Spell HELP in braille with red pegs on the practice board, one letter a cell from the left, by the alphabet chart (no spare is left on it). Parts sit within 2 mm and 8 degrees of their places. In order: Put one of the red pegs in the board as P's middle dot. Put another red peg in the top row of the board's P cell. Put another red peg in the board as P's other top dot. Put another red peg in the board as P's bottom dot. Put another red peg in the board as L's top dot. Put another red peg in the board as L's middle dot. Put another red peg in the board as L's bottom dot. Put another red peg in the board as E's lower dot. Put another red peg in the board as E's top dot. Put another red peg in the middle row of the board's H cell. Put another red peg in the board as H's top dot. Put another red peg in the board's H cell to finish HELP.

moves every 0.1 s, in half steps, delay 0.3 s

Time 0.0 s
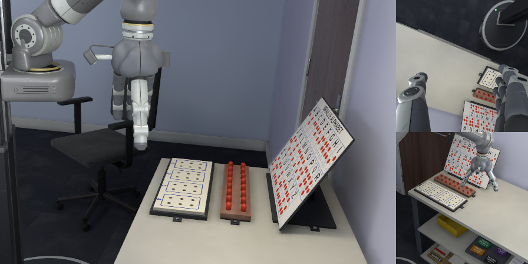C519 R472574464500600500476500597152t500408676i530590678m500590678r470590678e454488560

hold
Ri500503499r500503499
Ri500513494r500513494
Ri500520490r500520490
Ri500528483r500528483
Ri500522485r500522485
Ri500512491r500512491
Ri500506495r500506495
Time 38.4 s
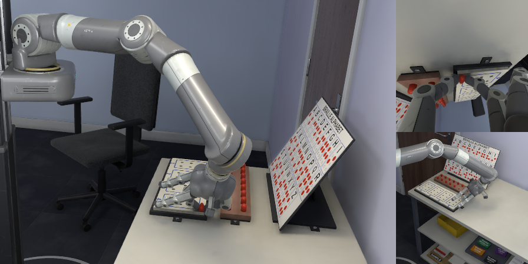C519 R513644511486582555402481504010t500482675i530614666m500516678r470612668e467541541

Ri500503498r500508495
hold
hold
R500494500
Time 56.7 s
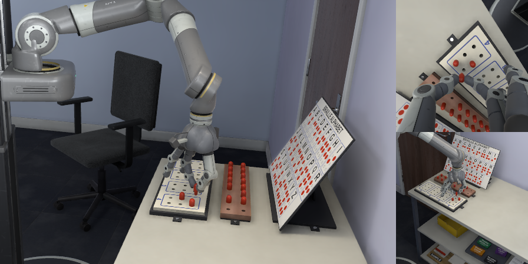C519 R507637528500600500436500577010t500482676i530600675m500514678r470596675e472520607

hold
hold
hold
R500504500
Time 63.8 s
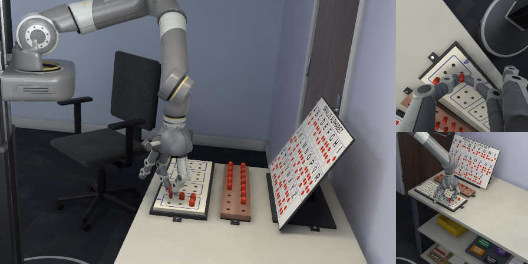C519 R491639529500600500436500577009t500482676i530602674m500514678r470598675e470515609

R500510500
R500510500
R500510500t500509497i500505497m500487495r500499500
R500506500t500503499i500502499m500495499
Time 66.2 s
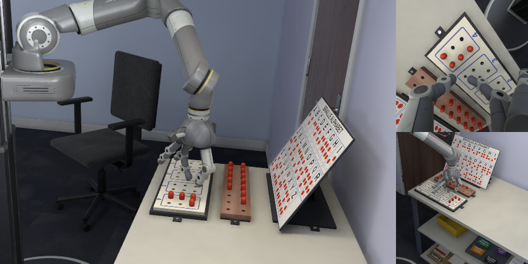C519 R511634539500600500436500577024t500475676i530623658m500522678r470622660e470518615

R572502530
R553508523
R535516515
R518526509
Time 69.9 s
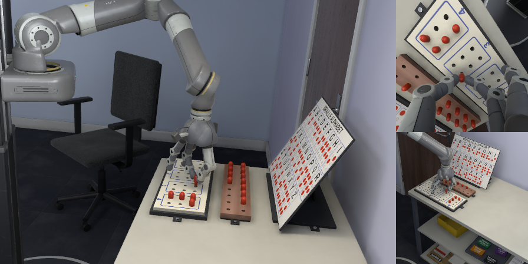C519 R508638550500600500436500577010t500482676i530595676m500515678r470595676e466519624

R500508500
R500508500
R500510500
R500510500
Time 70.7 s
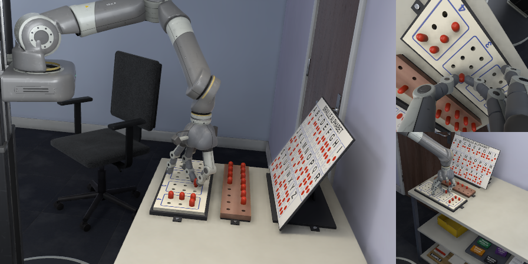C519 R509642550500600500436500577010t500482676i530595676m500515678r470595676e467521623

Rt500498500m500502500
Rt500496500m500503500
Rt500496500m500504500
Rt500494500i500515492m500505500r500514492
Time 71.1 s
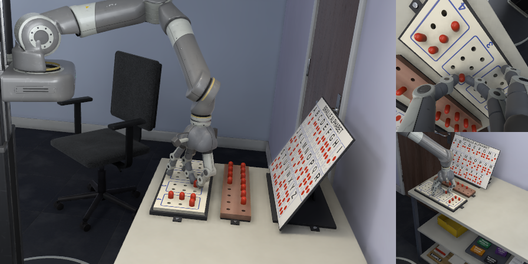C519 R509643550500600500436500577012t500481676i530595676m500516678r470595676e467522623

Rt500497500i500520489r500520489
Ri500520488r500520488
R498492499i500515489r500517488
R500482500i500511491r500511491
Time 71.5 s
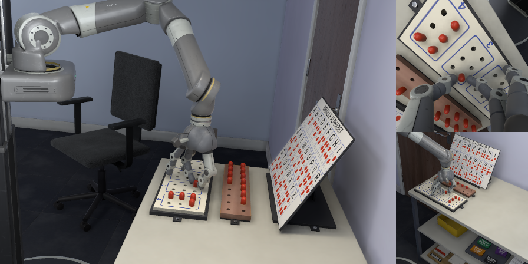C519 R509643550500600500436500577023t500476676i530606671m500521678r470606671e467522623

R502470501r500508494
R505466503i500505496
R517472506
R532480512
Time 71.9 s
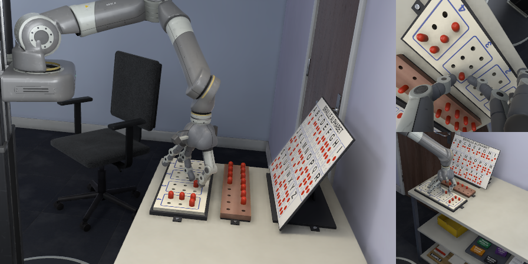C519 R509639550500600500436500577024t500475676i530622659m500522678r470623658e466520624

R555490519
R574498527r500500499
R579500529
R578502528r500501499
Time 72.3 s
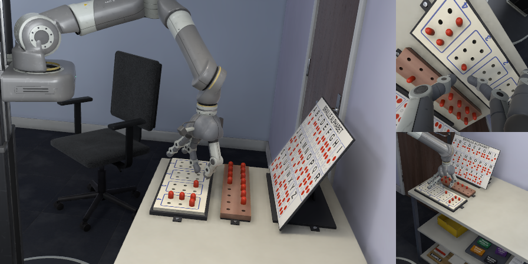C519 R516634552500600500436500577024t500475676i530625657m500522678r470624657e466519624

R559508521
R538516513
R521526506
R507532504
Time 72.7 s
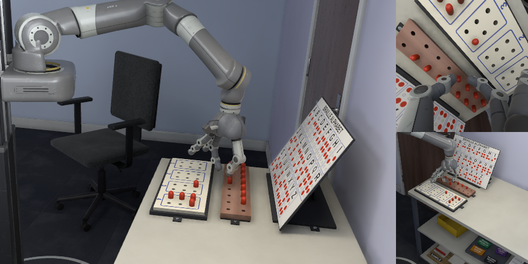C519 R532635558499600500436500577024t500475676i530625657m500522678r470625656e469526623

R500526500
R500516500
R500508500500500500500
hold
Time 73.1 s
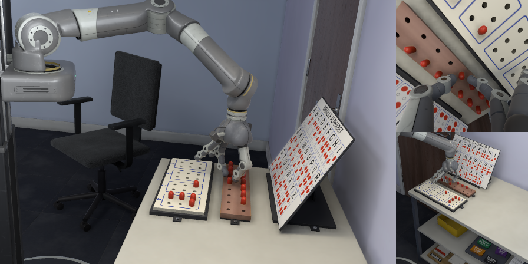C519 R535641559500600500436500577024t500475676i530625657m500522678r470625657e470531622

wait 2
R500500500t500505500m500495500
R498502499
Rt500505500m500495500
R500502500t500505500m500495500
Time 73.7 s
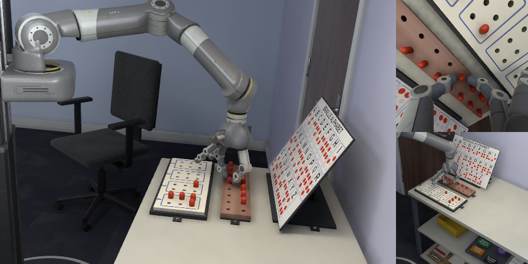C519 R535642559500600500436500577024t500475676i530625657m500522678r470625657e470531621

Rt500505500m500495500
R500500500t500501500m500499500
R500492500t500504498i500499501m500493497r500498502
R500482500t500508497i500495504m500486494r500493506
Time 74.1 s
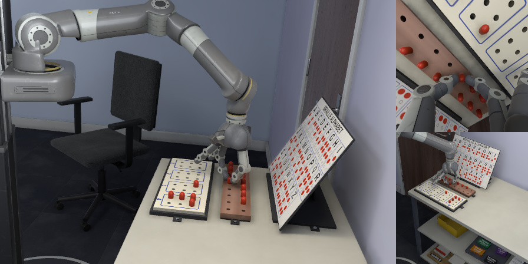C519 R535642559500600500436500577012t500481676i530625657m500517679r470625657e471532621

R498470499t500511495i500491508m500482492r500493506
R494462499r500492506
R484462496t500512496i500492506m500483493r500492506
R471468492t500511496i500492506r500492506
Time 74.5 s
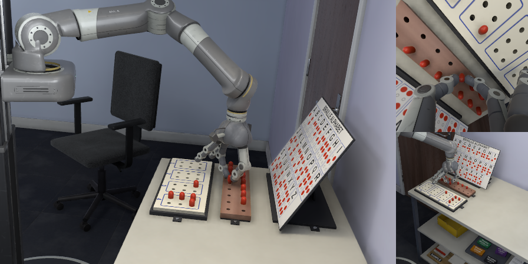C519 R535639559500600500436500577010t500482676i530620661m500515678r470620661e470529622

R448484487i500492506r500492505
R432496483i500492505r500492505
R421500480i500496503r500492505
R414500479r500492505
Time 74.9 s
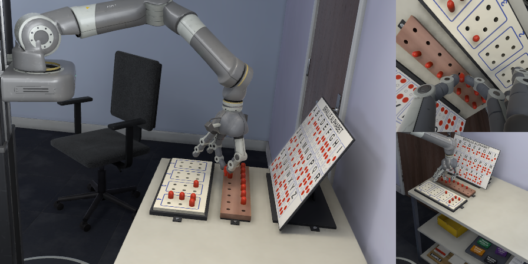C519 R528632557500600500436500577009t500482676i530611668m500515678r470611668e467522624

R417498478i500498501r500492504e487476509
R427502481i500500499
R445518485
R464532491r500496502
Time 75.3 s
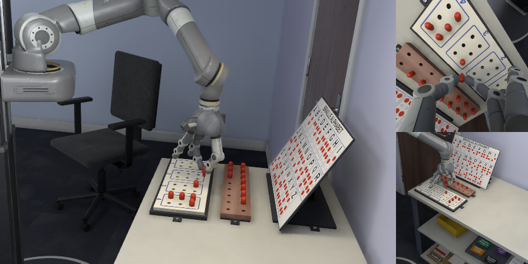C519 R510632553501600500436500577009t500482676i530607671m500515678r470601674e464515626

R482530495
R492518498
hold
R500502500
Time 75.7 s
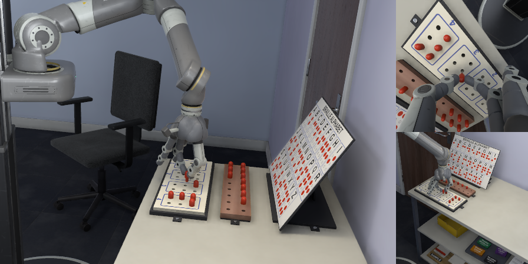C519 R501637550500600500436500577009t500482676i530602674m500515678r470596676e464516626

hold
hold
hold
R500502500
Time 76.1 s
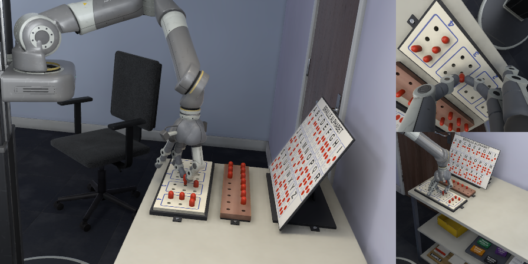C519 R501638550500600500436500577009t500482676i530602674m500515678r470595677e464516626

R500506500
R500508500
R502508501
R502510501
R500510500
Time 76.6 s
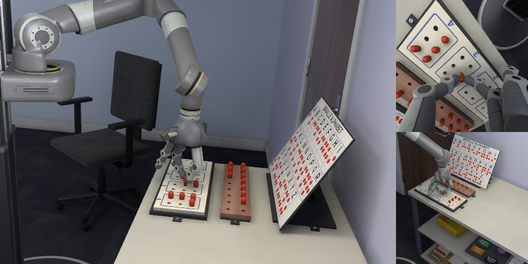C519 R501639550500600500436500577009t500482676i530602674m500515678r470594677e465517626

R500510500
R500510500t500508497i500505497m500487495
R500508500t500503499i500502499m500496499
R500504500t500499500i500501500m500501500
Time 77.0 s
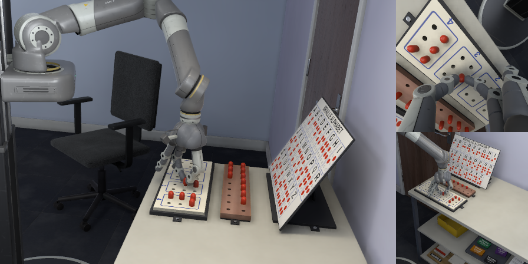C519 R501642550500600500436500577009t500482676i530602674m500515678r470594677e465519625

Rt500498500m500502500
Rt500496500m500503500
Rt500496500i500498501m500504500
Rt500494500i500511493m500505500r500515492
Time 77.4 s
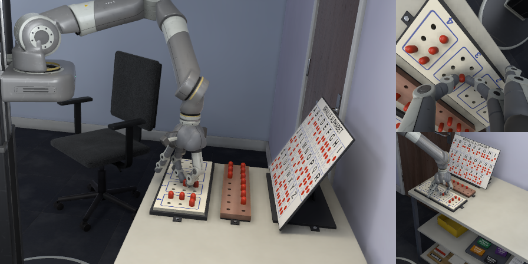C519 R501643550500600500436500577013t500481676i530602674m500517678r470594677e466519625

Rt500496500i500517488r500520488
R500498500t500498500r500521487
R500490500i500510492r500516489
R500482500i500509492r500511491
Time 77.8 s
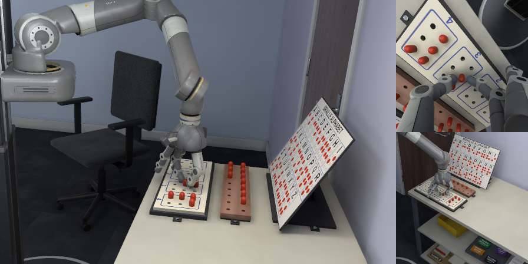C519 R501643550500600500436500577023t500476676i530611668m500522678r470606671e466519625

R501472498i500509492r500507494
R504466497i500509492
R516470495i500507494r500505496
R530480490i500503497
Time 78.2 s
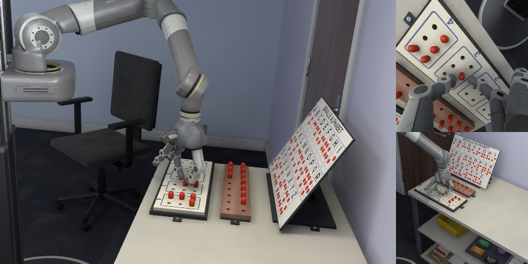C519 R501639550500600500436500577024t500475676i530618663m500523678r470620661e465517625

R548490484i500503497r500503497
R566498480
R577500476
R582500475
